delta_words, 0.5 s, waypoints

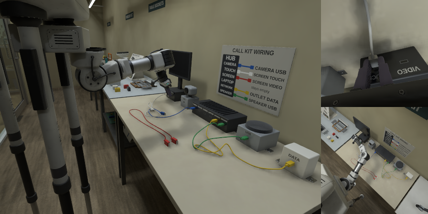R 73 375 1314, 37 91 18, -40 -1 92, 16. Base. Camera 425, 1 34 94, 100 -2 0

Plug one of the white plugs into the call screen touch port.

R right 9 down 1 away 4 close 16 B500500500
